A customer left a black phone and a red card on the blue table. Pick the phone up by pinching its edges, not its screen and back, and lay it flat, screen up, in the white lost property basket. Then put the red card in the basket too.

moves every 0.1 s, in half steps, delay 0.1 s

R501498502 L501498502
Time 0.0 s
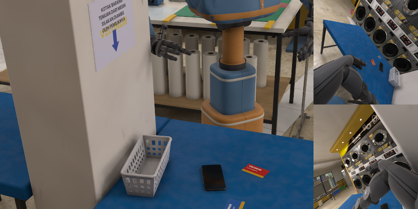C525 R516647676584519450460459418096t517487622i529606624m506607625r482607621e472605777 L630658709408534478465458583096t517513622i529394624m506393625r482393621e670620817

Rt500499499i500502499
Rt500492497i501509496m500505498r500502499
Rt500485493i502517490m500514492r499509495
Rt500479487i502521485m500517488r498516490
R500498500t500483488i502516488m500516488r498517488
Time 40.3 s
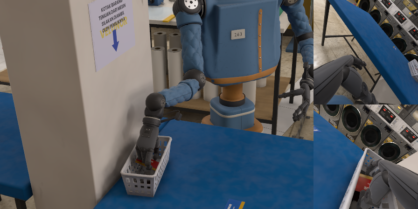C525 R480726603500600499459499409029t519515608i527578609m506545565r487542558e527684692 L631728709408534478465458583096t517513622i529394624m506393625r482393621e678686815

R499532503
R501524502
R501518502e503498498
hold
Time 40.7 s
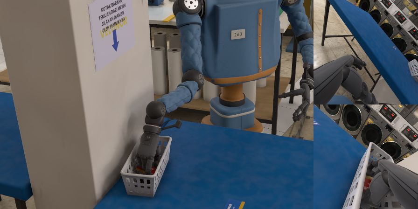C525 R479734603500600499459499409029t519515608i527578609m506545565r487542558e526685693 L631728709408534478465458583096t517513622i529394624m506393625r482393621e678686815

R501500502
hold
hold
Rt501502500i500498500
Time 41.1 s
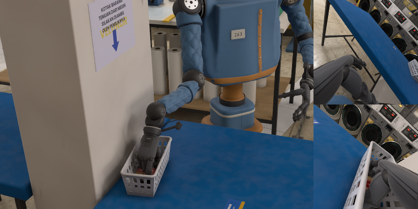C525 R479734603500600499459499409029t519515608i527578609m506545565r487542558e526685693 L631728709408534478465458583096t517513622i529394624m506393625r482393621e678686815

Rt499500500i500499500
Rt500499500i500501501
Rt500498501i500502503
Rt500497502i500503504
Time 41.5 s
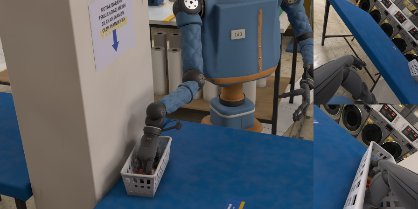C525 R479734603500600499459499409030t518515608i527578610m506545565r487542558e526685693 L631728709408534478465458583096t517513622i529394624m506393625r482393621e678686815

Rt499496504m500499504r500499504
Rm500499506r500499505
Ri500501501r500499505
R499490503m500500503r500499503
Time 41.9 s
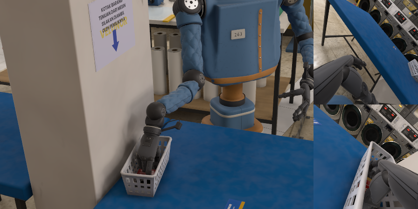C525 R479734603500600499459499409034t518512612i527581613m506544570r487541561e526685693 L631728709408534478465458583096t517513622i529394624m506393625r482393621e678686815

R499474503
R500456500m500500502r500500502
R501442502m500500502r500500502
R501428502m500500503r500500502
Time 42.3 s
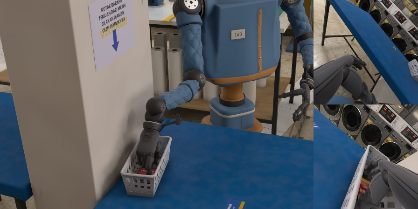C525 R479728603500600499459499409035t518511612i527582614m506544572r487540564e527684692 L631728708408534478465458583096t517513622i529394624m506393625r482393621e678686815

R500418500r500500502
R503412501
R507410500498500501500
R523424500492500502500
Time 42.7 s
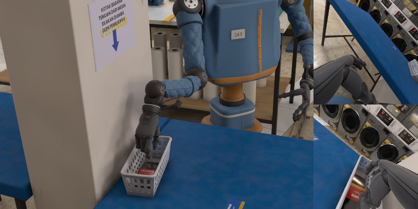C525 R480710603500600498459498409035t518511612i527582614m506544575r487540566e528682689 L631728708408534478465458583096t517513622i529394624m506393625r482393621e678686815

R547444498484500505500e530510515
R560464496479500508500e521526536
R560474496479500508500e507532544
R554480497482500506500e498530540
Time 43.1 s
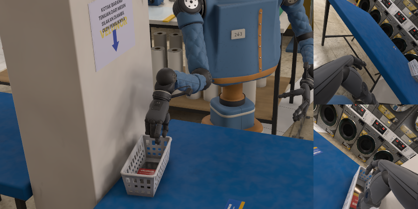C525 R490699601495599486459485410035t518511612i527582614m506544575r487540566e533684692 L631728709408534478465458583096t517513622i529394624m506393625r482393621e678686815

R547484498484500505500e496524533
R540488498486500504500e493518527
R531490498488500503500e488514523
R521490500492500502500e487510514
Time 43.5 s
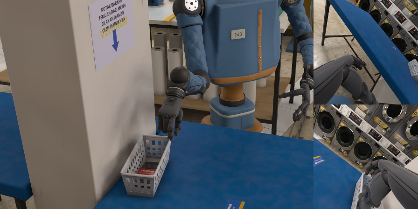C525 R500696600491596475460473412035t518511612i527582614m506544575r487540566e533689700 L631728709408534478465458583096t517513622i529394624m506393625r482393621e678686815

hold
hold
hold
hold
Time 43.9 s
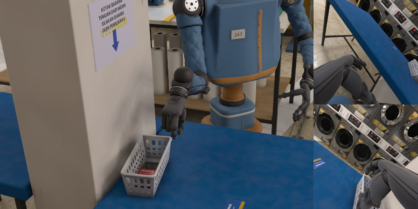C525 R502696600491596473460471413035t518511612i527582614m506544575r487540566e531691702 L631728709408534478465458583096t517513622i529394624m506393625r482393621e678686815

hold
hold
hold
hold
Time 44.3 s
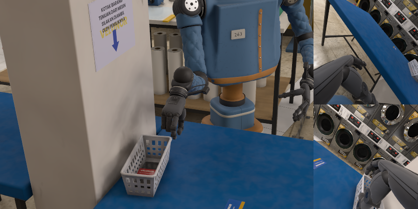C525 R502696600491596473460471413035t518511612i527582614m506544575r487540566e531691702 L631728709408534478465458583096t517513622i529394624m506393625r482393621e678686815

hold
hold
hold
hold
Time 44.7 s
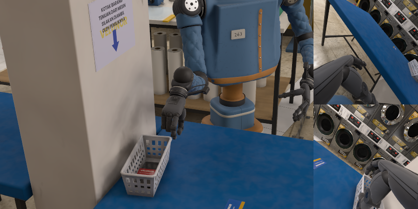C525 R502696600491596473460471413035t518511612i527582614m506544575r487540566e531691702 L631728709408534478465458583096t517513622i529394624m506393625r482393621e678686815

done
